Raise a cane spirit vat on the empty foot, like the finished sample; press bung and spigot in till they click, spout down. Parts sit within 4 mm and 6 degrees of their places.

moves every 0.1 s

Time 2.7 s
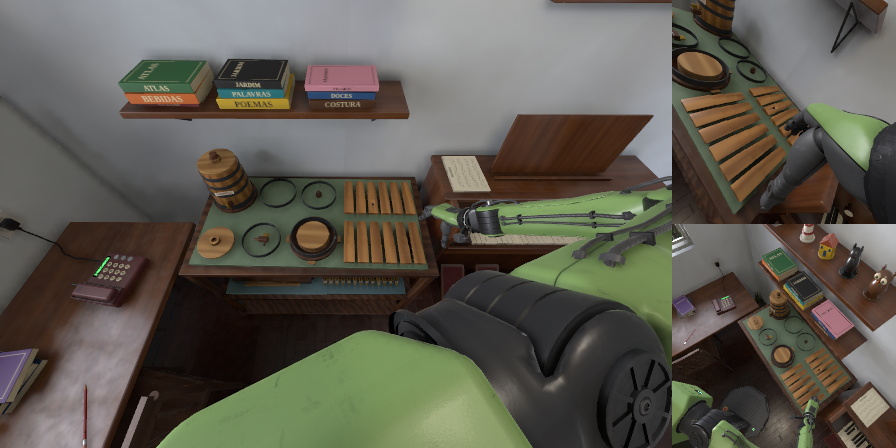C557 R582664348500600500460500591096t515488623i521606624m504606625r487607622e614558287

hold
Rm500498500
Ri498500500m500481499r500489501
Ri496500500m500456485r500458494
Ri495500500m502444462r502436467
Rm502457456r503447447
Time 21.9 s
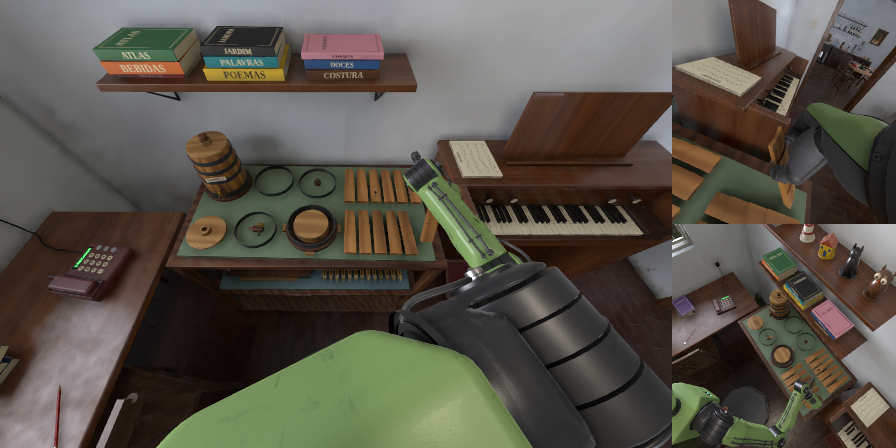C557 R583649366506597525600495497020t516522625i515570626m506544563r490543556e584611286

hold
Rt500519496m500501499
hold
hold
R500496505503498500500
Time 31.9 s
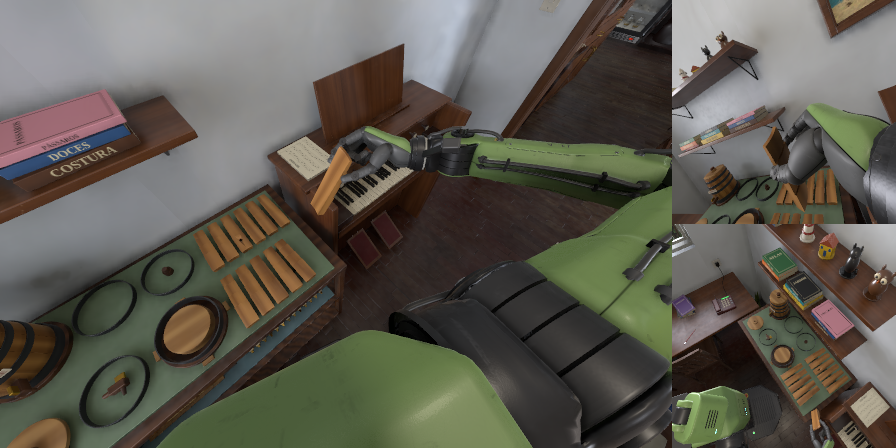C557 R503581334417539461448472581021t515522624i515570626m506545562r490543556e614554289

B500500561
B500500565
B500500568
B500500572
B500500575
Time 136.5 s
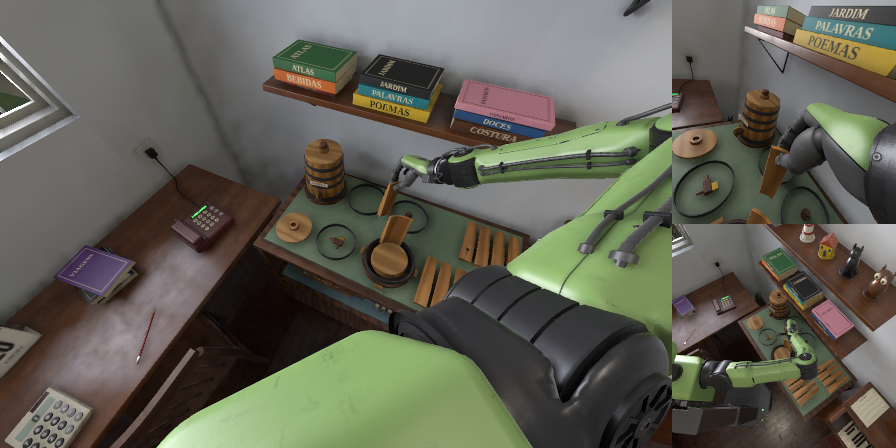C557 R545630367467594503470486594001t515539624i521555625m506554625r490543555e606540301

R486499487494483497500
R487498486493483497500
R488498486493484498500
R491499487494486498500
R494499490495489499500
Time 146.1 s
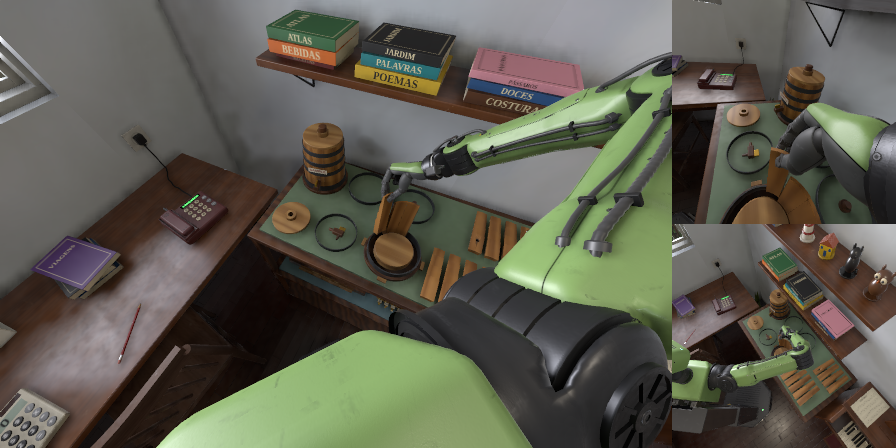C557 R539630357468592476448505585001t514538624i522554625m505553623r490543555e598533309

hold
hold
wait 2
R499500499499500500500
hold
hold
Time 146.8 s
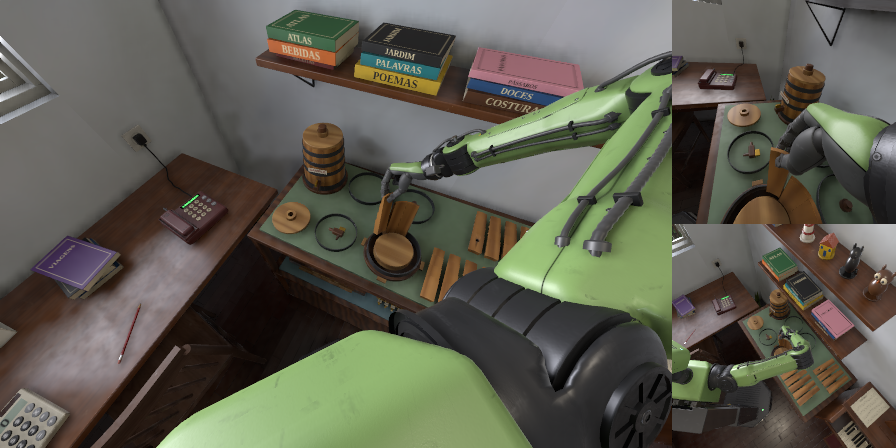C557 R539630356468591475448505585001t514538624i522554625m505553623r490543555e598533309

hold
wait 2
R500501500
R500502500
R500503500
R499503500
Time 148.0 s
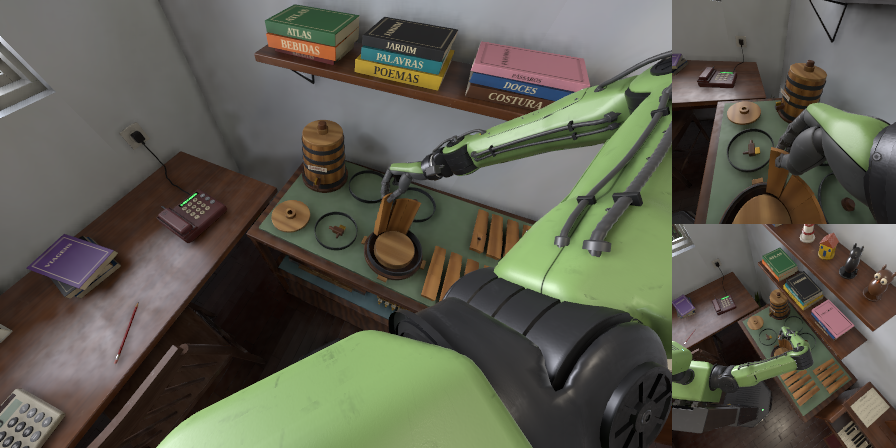C557 R539630356468591475448505585001t514538624i522554625m505553623r490543555e598532309

R500504500e499504501
R499504500e499504501
R499505500e499505501
R500505500e499505501
R500504500e499504501
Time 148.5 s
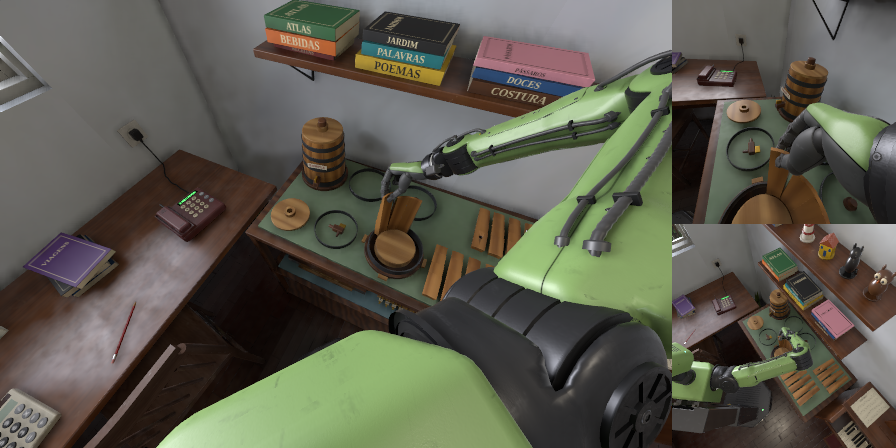C557 R539630357468591475447505585001t514538624i522553625m505553623r490543555e598532310

R500504500e499503501
R500504500i498484492m499478486e499503501
R500503500500500500500e499503501
R500502500e499502500
R500502500e500502500
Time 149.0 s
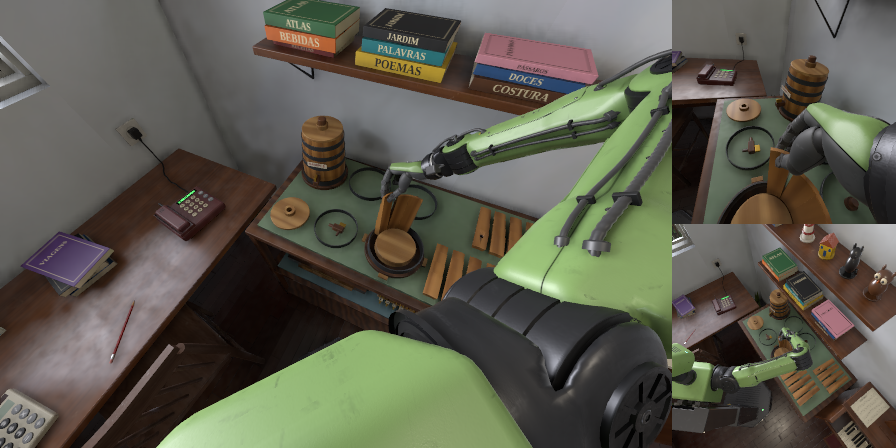C557 R539630357469591475447506585001t514538624i522553624m506553624r490543555e598532310

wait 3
Rt503524490i499491496m499487492
Rt500502500i500499500m500499500
Rt500499500i500501500m500501500
Rt500498500i500503500m500502500
Rt500497499i500504499m500503499
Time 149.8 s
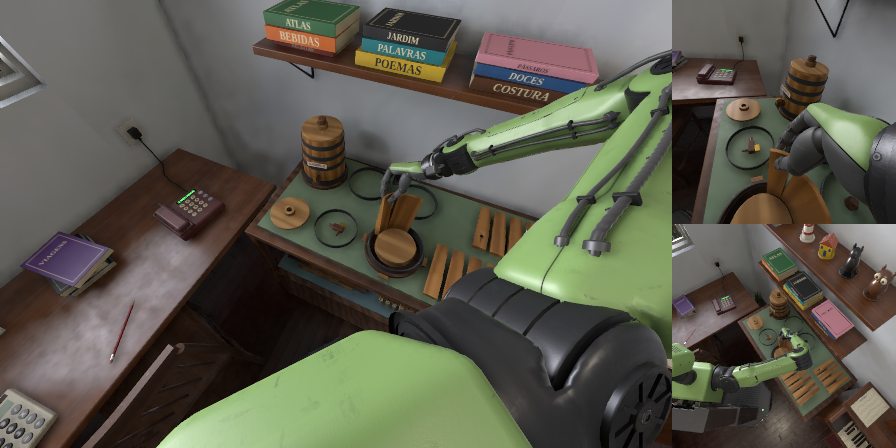C557 R539630356469591475447505585006t513535625i523556625m506556624r490543555e598532310

Rt501494499i500508500m500507500r500499502
Rt501486500i500516501m500516501r500498506
Rt501484500i501517501m500518501r500498507
Rr500498507
Rt501494500r500499505
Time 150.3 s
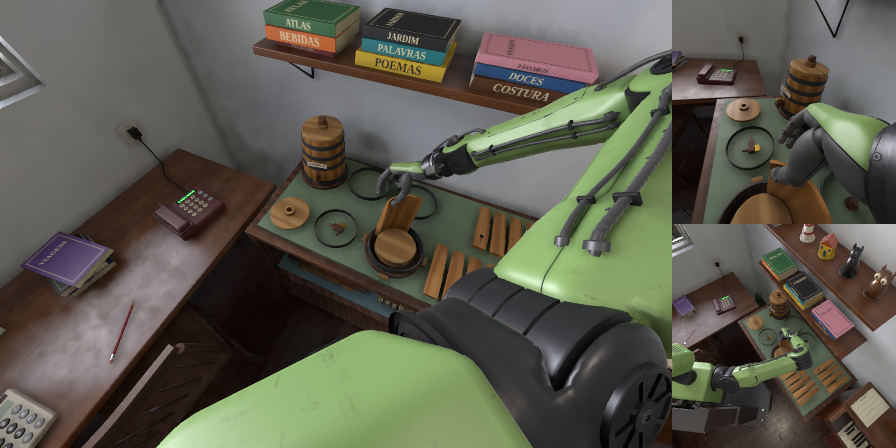C557 R539630357469591475447505585042t514518624i523574625m506575625r490541563e598532310

hold
Ri500501500r500500502
hold
Rt500501500
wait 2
R500499500499499501500
R501496500497498502500
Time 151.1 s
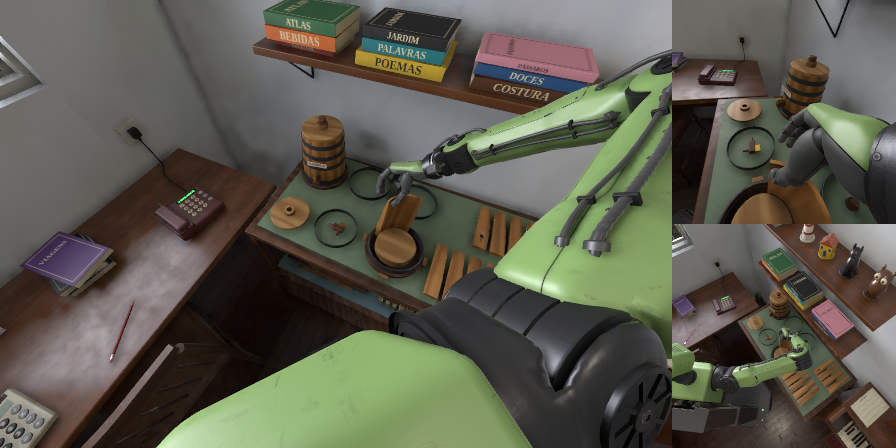C557 R539630357468591473446506584043t515518624i524576625m506576625r490540566e598532310

R501491500496497504500
R500483501495495506500
R500475502495494508500
R501470501497494511500
R502472500499495513500
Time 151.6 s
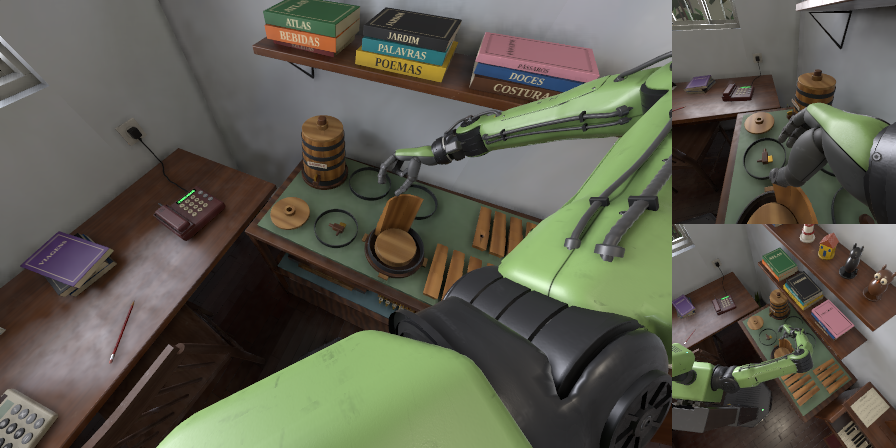C557 R539618357457583463438502578043t515518624i524576625m506576625r490540566e600532308

R502478499500498513500
R502484499501500511500
R501488499501500508500
R500493499501500505500
hold
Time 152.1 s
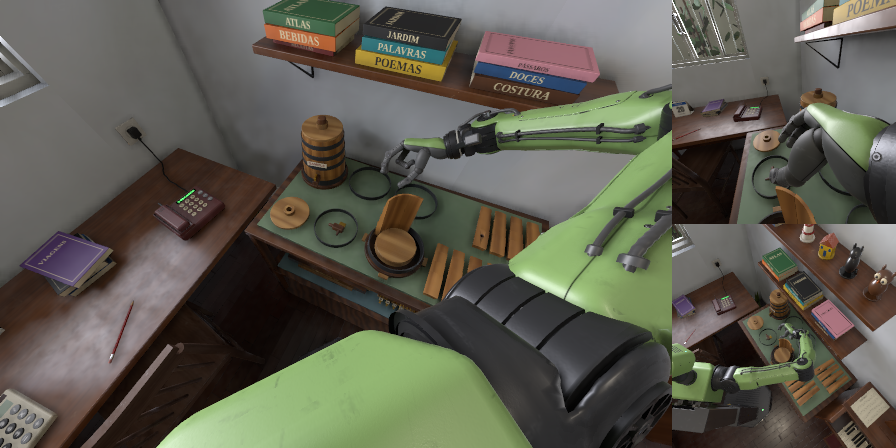C557 R539610357445576464437491577043t515518624i524576625m506576625r490540566e605537302

R500499499
hold
hold
Rt500499500i500501500
Rt500494501i499508502m500491496
Rt500483501i496519501m499478482
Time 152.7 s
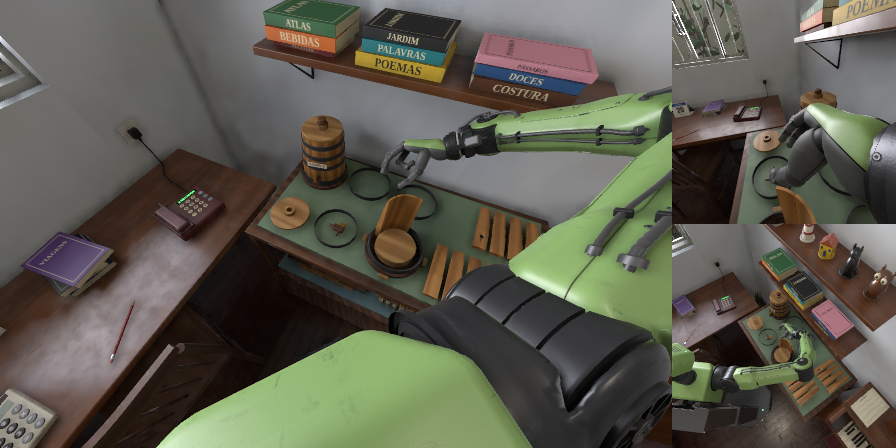C557 R539611357445576464437491577044t515517625i523578626m506574624r490540566e606537302

Rt500475500i495522500m499470463
Rt500476498i494521497m500478457
Ri495513497m501490469
Rm501497488
Rm501499495
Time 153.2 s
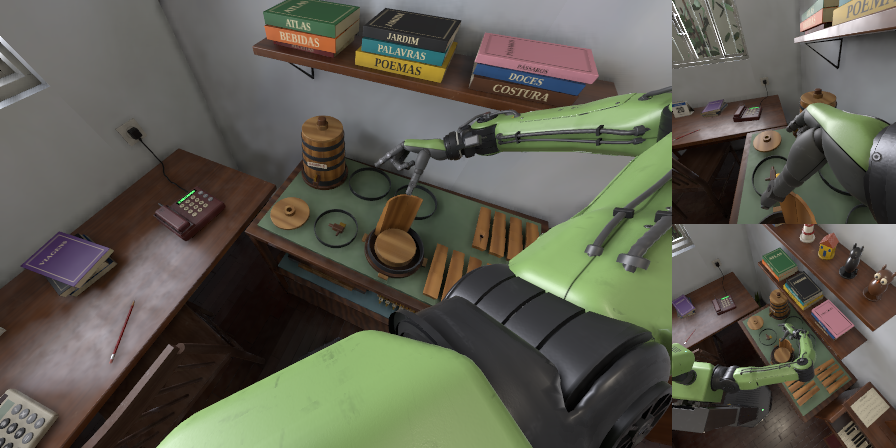C557 R539611357445576464437491577071t515489623i516606624m506544577r490540566e606537302

Rm500500497
R500500502500501501500t500511501i499493502
R501498505501504502500t500516501i500488502
R502497510502507504500
R503496513503510505500t500511500i500488500
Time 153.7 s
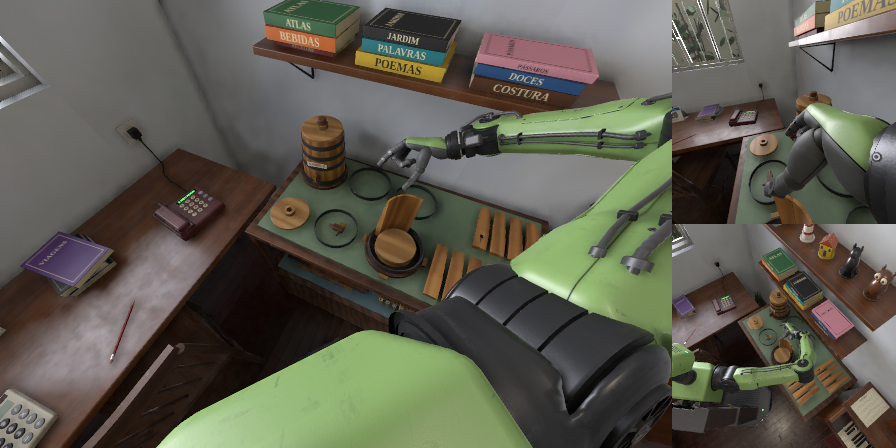C557 R540609359441574469442488581052t515502624i515595626m506544574r490540566e607540300

R504495517504513507500t500513500i500490500
R505493519504514508500t500513500i500490500
R505494520503515509500t500506500i500489500
R505494521503516509500t500503500i500490500
R505494521503515510500t500502500i500496500
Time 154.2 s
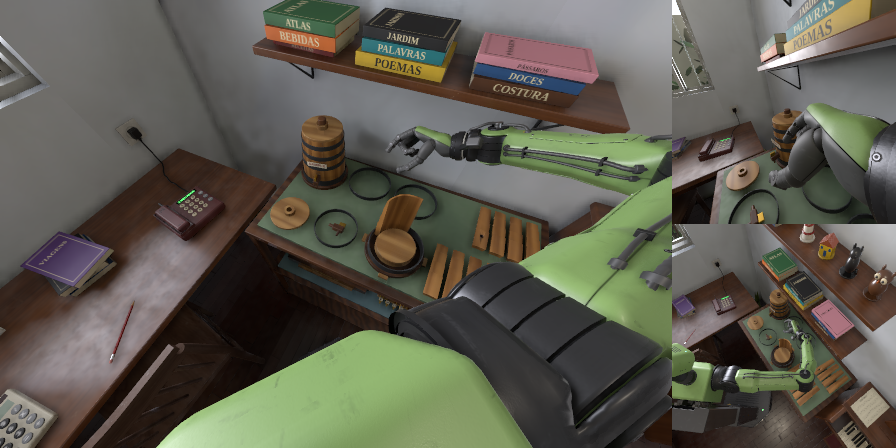C557 R542606371425566491468476592031t515515624i515579626m506544574r490540566e612552293

R505494520503515510500i500497500
R505495520502515510500t500501500i500496500
R504495519502515511500t501509499i501487498m500500498r500500498
R504496520503515511500t500501500i500499500m500500501r500499500
R505496521503515511500m500500501r500500501
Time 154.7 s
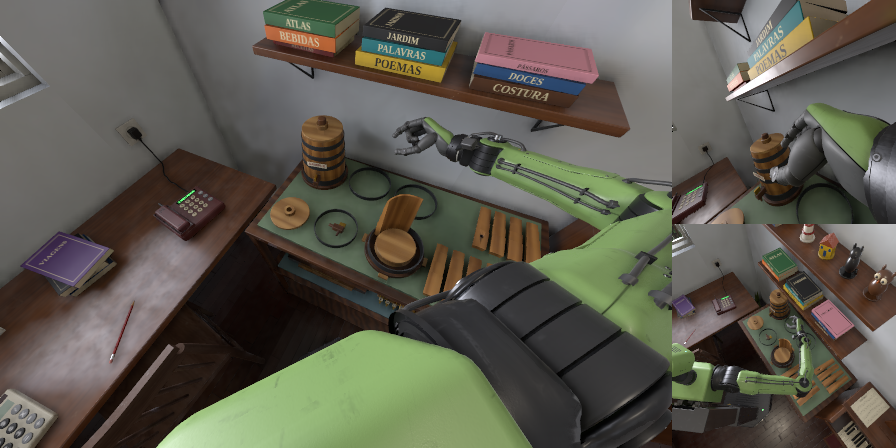C557 R544602383415549517500468595020t516521624i516569625m506543573r490540565e612568287

R505497521502515510500r500500501
R506498523502515509500
R507499524503516508500
R510501526502517507500
R512503526501517505500
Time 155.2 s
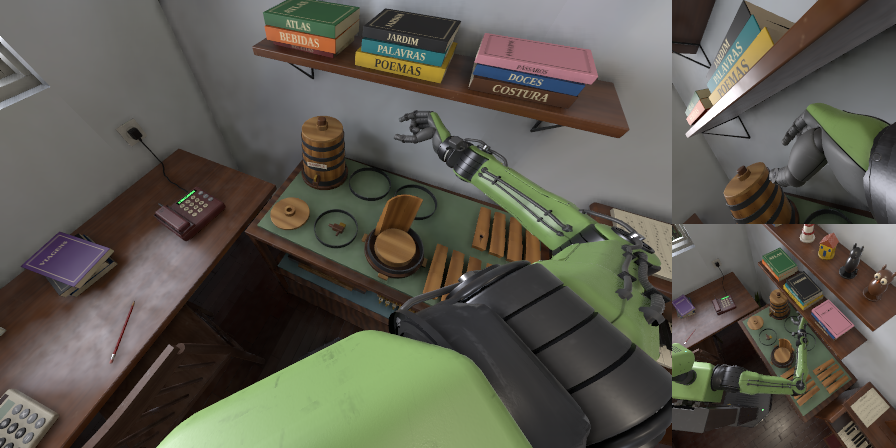C557 R549601397417534544533467588027t515518624i515575626m506544574r490540566e606587286

R514505525500516502500
R514504521500513500500
R512503516499510500500
R508502510499507500500
R504501504
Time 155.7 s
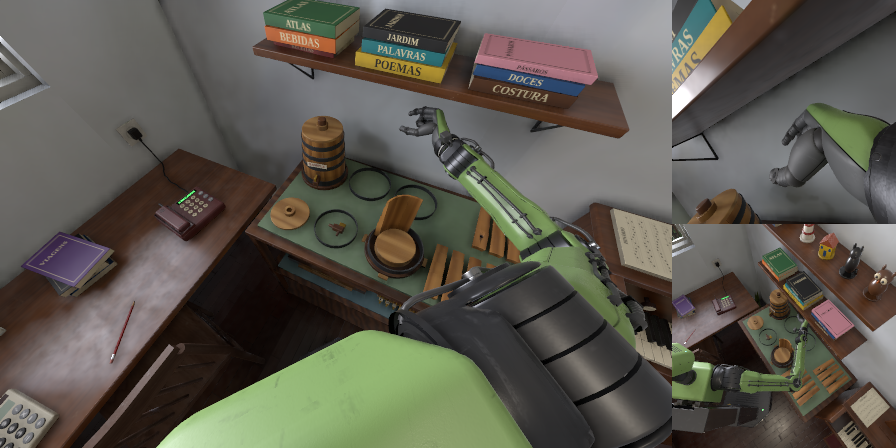C557 R556604407428533561552469579027t515518624i515575626m506544574r490540566e599595289

hold
hold
hold
B491500500
B477500499
B466500499
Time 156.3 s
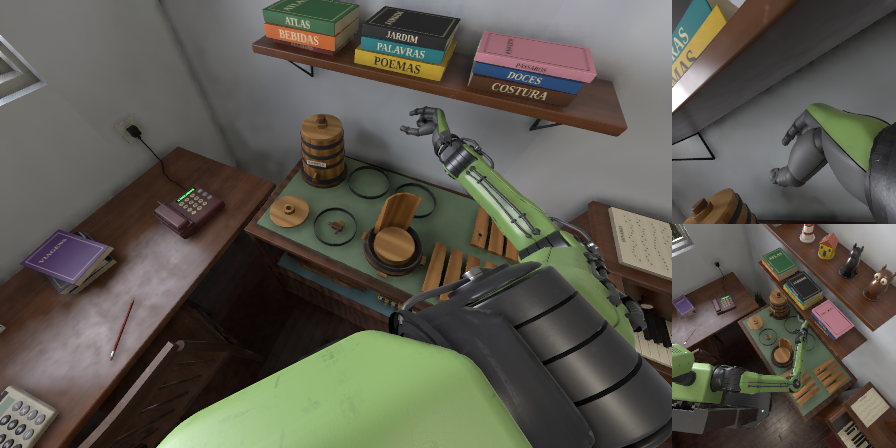C558 R557604407428533561553469579027t515518624i515575626m506544574r490540566e600595287

R502496494501500500500 B464500499
B473500499
B488500498
B498500488
B501500471
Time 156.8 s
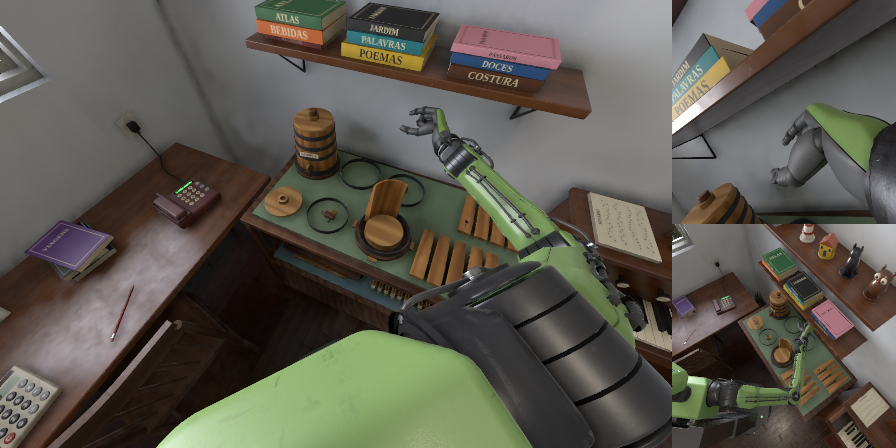C557 R556603407428533561553469579027t515518624i515575626m506544574r490540566e599595289

R502500500 B501500455
B501500448
B500500452
B500500466
B500500486
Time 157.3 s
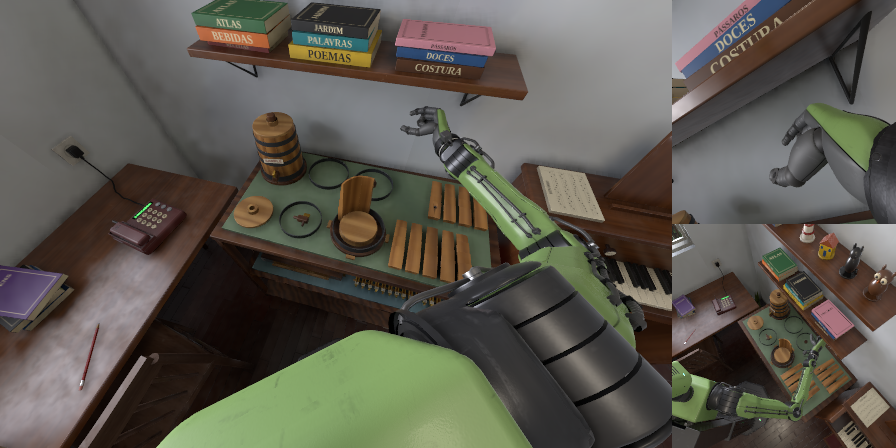C557 R557603408428533561553469579027t515518624i515575626m506543574r490540566e599595289

R496500501
hold
hold
hold
hold
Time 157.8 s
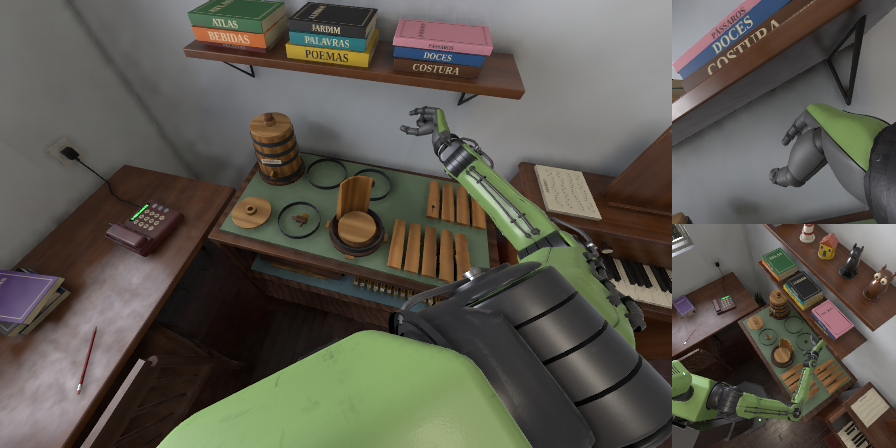C557 R556603408428533561553469579027t515518624i515575626m506543574r490540566e599595289

R499501500
R500504500e500505500
R500509500e500510500
R500514500e500514500
R500518500e500518500
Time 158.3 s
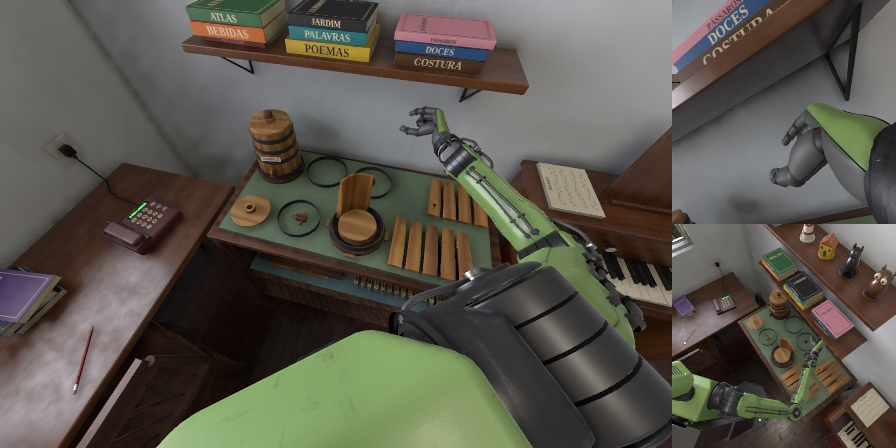C557 R556604408428533561553468579027t515518624i515575626m506544574r490540566e599595289

R500522500e499522500
R500526500e498524499
R500524500e498523500
R500520500e500520500
R500519500e501519500
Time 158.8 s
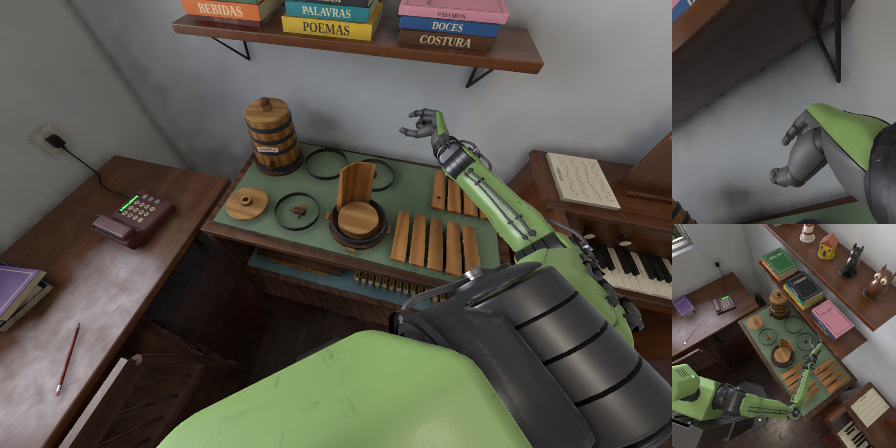C557 R556605408428533561553469579027t515518624i515575626m506543575r490540566e598596289

R500520499e500520500
R500521499e500520500
R500519500e500520500
R500520500e500521500
R499521500e500521500
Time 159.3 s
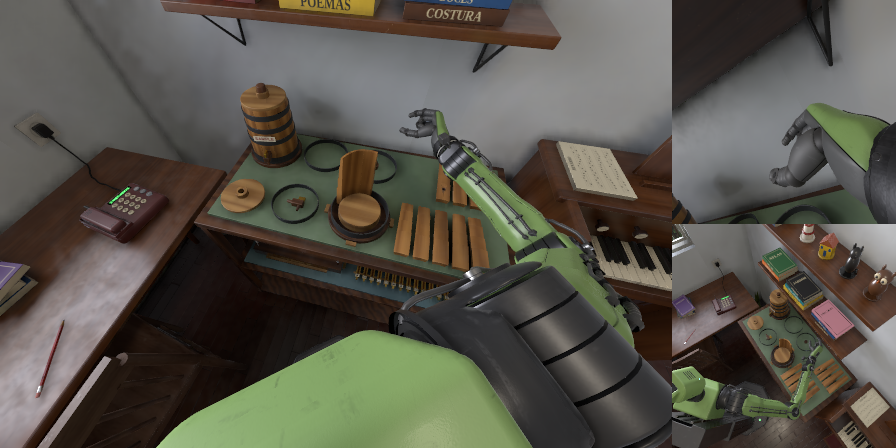C557 R556605408428533561553469579027t515518624i515575626m506544574r490540566e598596289

R499520500e500520500
R500520500e500520500
R500520500e500520500
R500519500e501519500
R500519500e501519500
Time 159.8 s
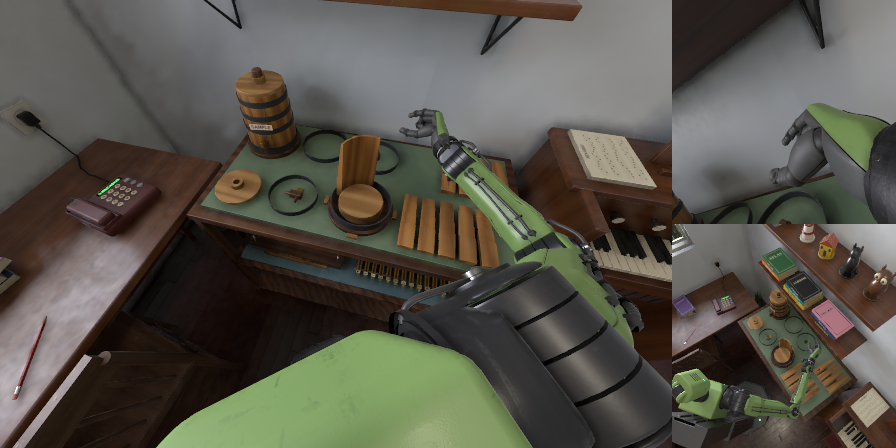C557 R556605408428533561553469579027t515518624i515575626m506544574r490540566e598596289

R500521499e500521500
R500522499e500521500
R500520500e500521500
R499519500e500520500
R499519500e500520500
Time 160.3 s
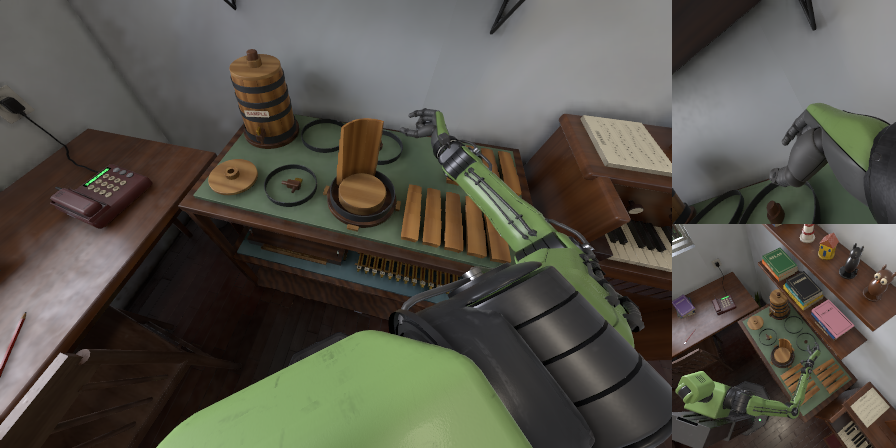C557 R556605407428533561553469579027t515518624i515575626m506544574r490540566e598596289

R500519500e500520500
R500516500e502518500
R500511500e503513500
R500507499e502508500
hold
